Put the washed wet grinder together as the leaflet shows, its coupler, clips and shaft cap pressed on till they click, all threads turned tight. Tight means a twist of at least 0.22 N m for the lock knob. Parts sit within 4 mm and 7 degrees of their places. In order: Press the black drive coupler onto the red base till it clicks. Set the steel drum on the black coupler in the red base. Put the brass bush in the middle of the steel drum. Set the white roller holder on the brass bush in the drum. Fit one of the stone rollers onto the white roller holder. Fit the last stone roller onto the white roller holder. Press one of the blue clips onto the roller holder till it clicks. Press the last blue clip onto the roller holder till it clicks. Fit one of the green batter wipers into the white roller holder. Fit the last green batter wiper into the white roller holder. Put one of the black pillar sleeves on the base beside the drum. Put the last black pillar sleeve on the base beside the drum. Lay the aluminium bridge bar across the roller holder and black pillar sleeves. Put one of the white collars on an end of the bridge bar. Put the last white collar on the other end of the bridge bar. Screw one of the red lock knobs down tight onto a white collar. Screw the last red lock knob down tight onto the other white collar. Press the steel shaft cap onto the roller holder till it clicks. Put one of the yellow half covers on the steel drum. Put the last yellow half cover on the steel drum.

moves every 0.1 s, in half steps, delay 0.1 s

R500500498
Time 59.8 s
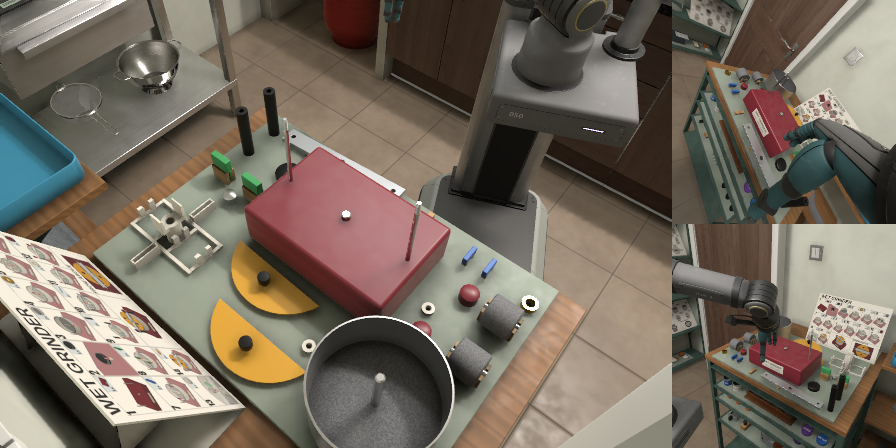C553 R529632467500600500472500404081t513490603i518589604m503590605e611577487

B503503496
B510510486
B519519472
B528528459
B536535448
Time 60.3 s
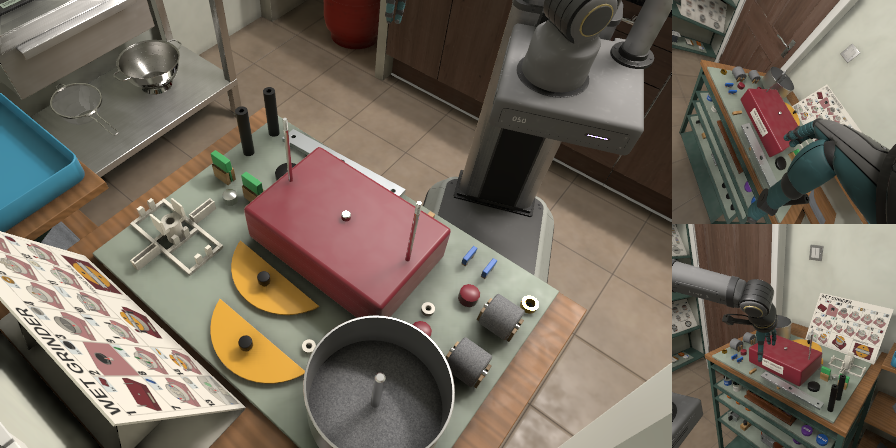C553 R531632465500600500466500406081t513490603i518589604m503590605e613577483

B542540441
B545543436
B545543435
R498500500 B543541438
B539537444
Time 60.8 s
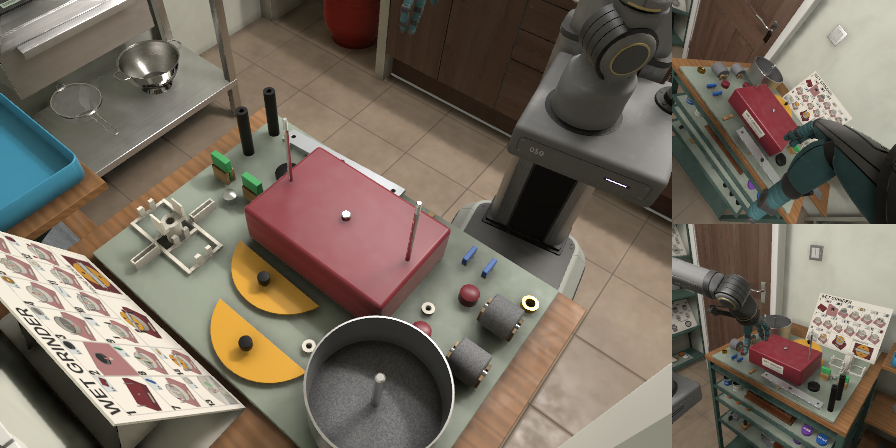C553 R539632456500600500446500416081t513490603i518589604m503590605e622577456

B533532453
B524524464
B515515478
hold
hold
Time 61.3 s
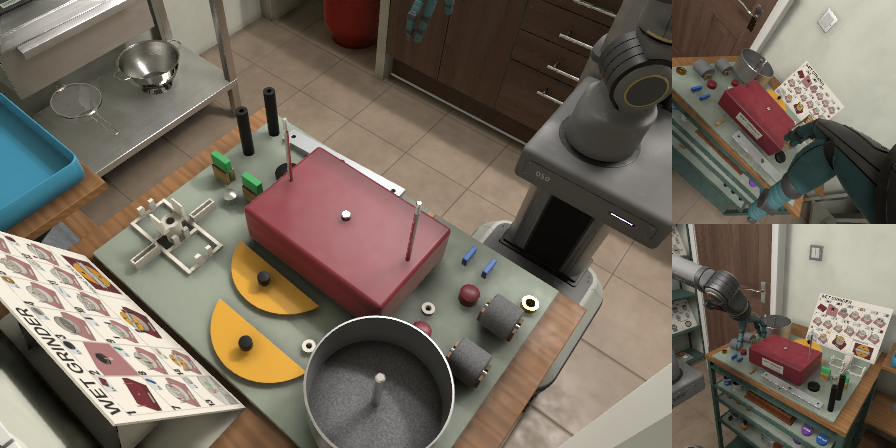C553 R542632450500600500435500424081t513490603i518589604m503590605e625577437

hold
hold
hold
hold
R487506496
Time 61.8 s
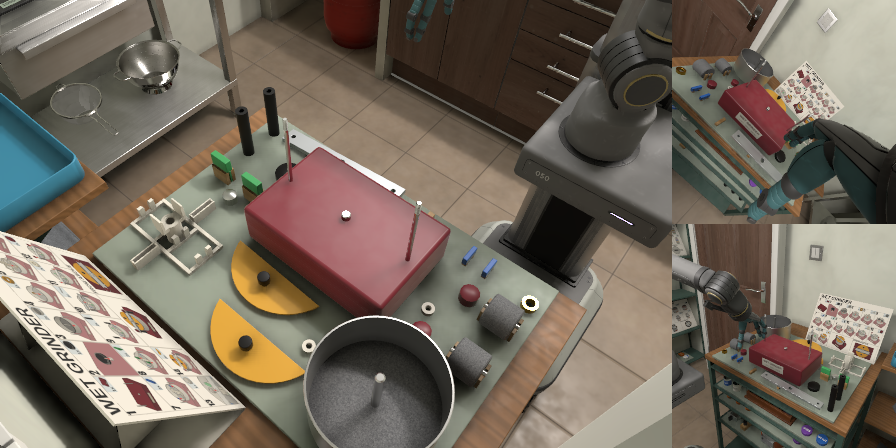C553 R542632451500600500435500424081t513490603i518589604m503590605e625577437

R473514490t500502501i500498501m500497500
R452534484t500505501i500495501m500495500
R433552477m500495500
R417572472t500506500i500495500m500495500
R408584469t500505500i500496500m500495500
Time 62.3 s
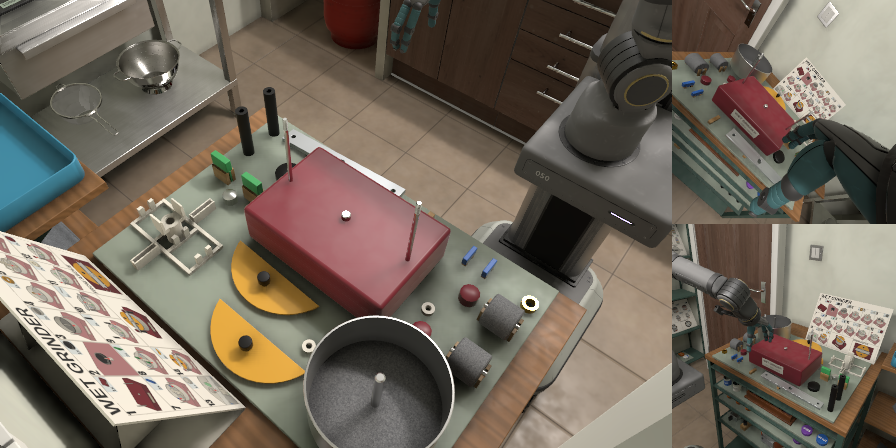C553 R532639448500600500435500424076t513495604i518583605m503584605e616578437

R404592468t500505501i500497501m500498500
R402596468t500519501i500488501m500493500
R402596468t500501500i500499500m500498500
R400596468t500497499m500499500
R400594466
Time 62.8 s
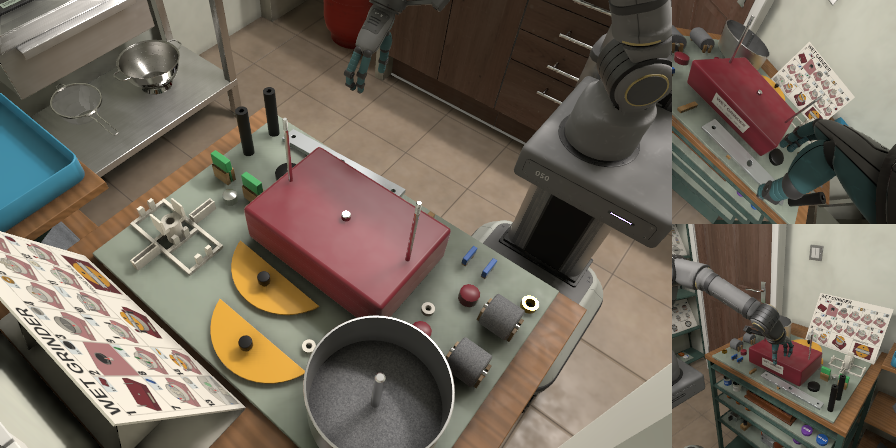C553 R513658442501600500435500424062t513503605i518578606m503579605e595585436

R399594463
R397590461
R398588457
R401588451
R407590446
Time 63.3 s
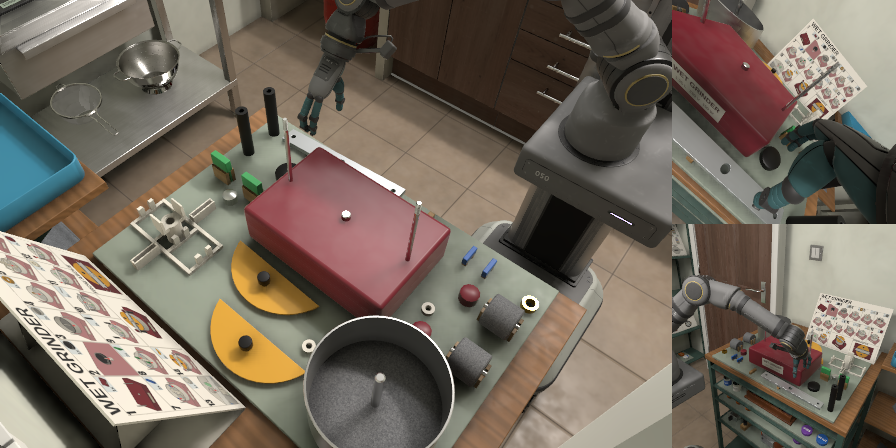C553 R494674436501600500435501424068t513499604i518580606m503580605e580597436

R417588448
R430582454
R449568465
R467552476
R482532487
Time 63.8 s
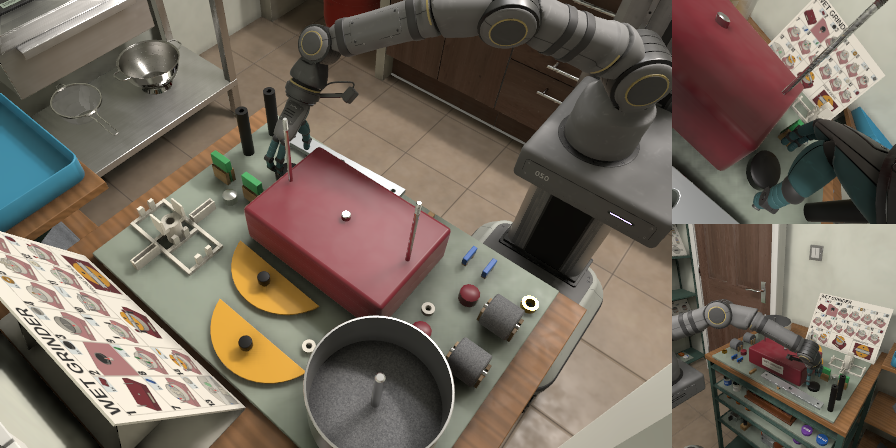C553 R479691427501600500435500424068t513499604i518580606m503580605e567617435

hold
hold
hold
hold
R500514500
R502526500
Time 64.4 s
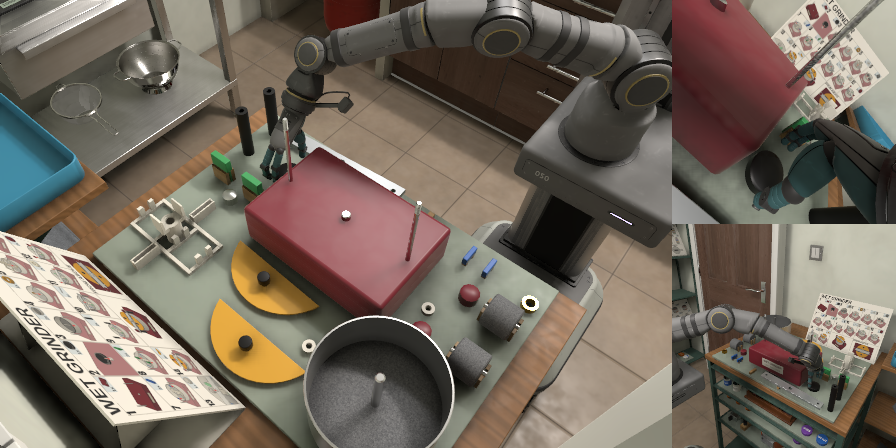C553 R478694426500600500435500424068t513499604i518580606m503580605e565621434

R502534500
R502530498
R500518498
hold
hold
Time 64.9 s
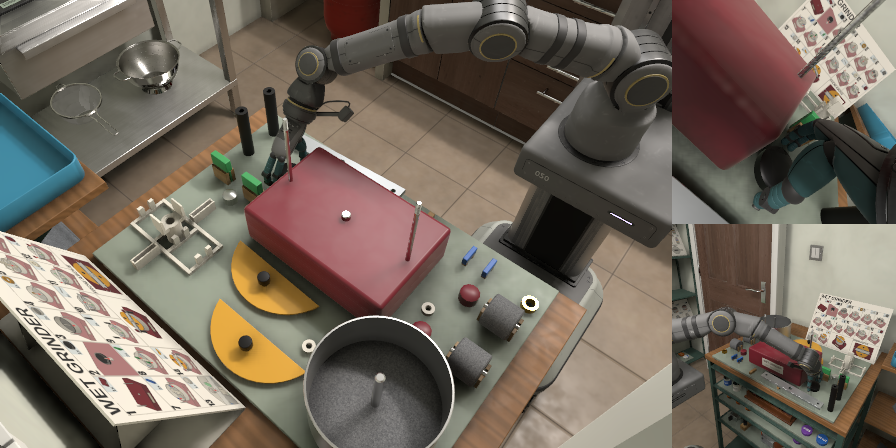C553 R478699426500600500435500424068t513499604i518580606m503580605e564623435

Rt500504500i500498500m500497500
R500500500t500506500i500496500m500495500
Rt500506500m500495500
Rt500506500i500496500m500495500
Rt500506500i500496500m500495500
Rt500505500i500496500m500495500
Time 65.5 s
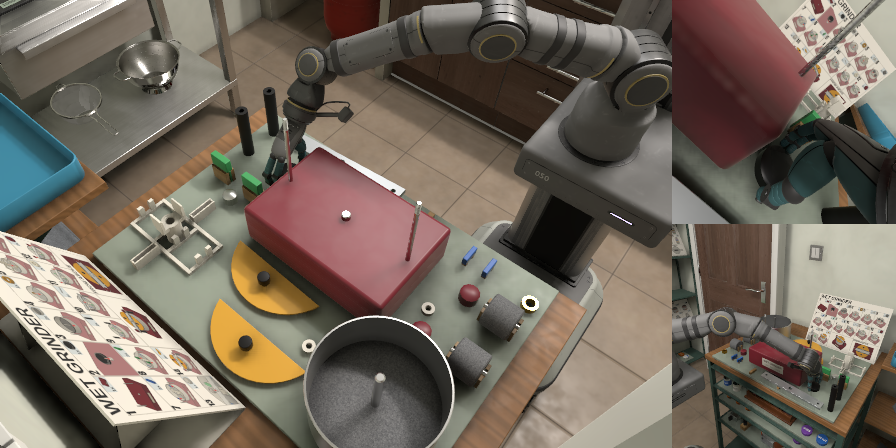C553 R478699426500600500435500424058t513505604i518576606m504575605e564623435

Rt500505500i500496500m500495500
Rt500500501i500496500m500499500
Ri500496500
Rt500502500i500501500
Rt501519497i500491499m500494499
Rt503536491i499480497m500488498
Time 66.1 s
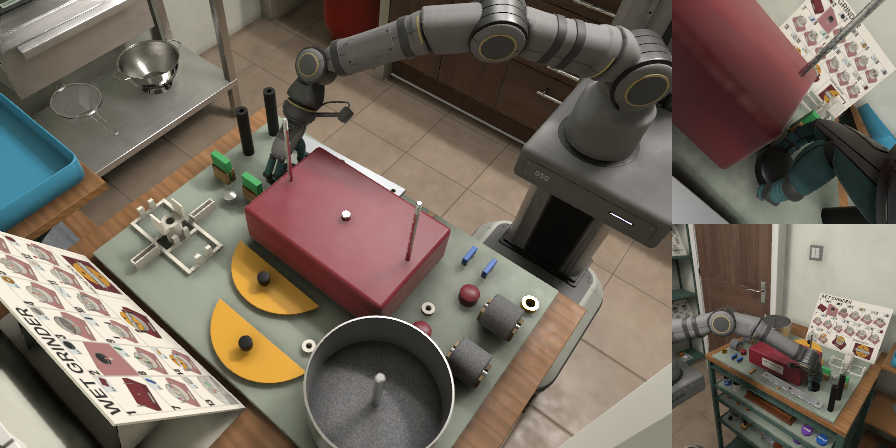C553 R478699426500600500435500424051t513508605i518571606m503571605e564623435

Rt504544484i499471493m500483496
R500494500t504541485
R500486500t503541484i499469492m501480495
R500476500
R500466498
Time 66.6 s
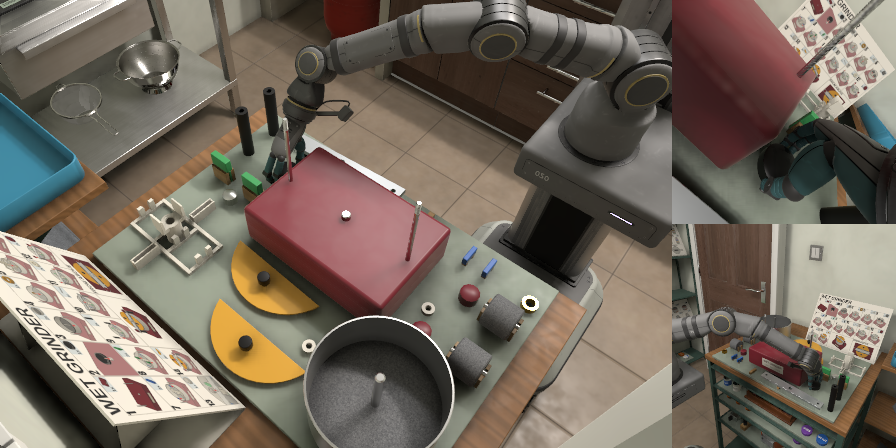C553 R478698426500600500435500424044t514513604i517569605m502570605e564623435

R500464498t503539486i500471493m501482496
R500464498t501532490i500477495m501485497
R502476500t501531491i499478496m501486497
hold
hold
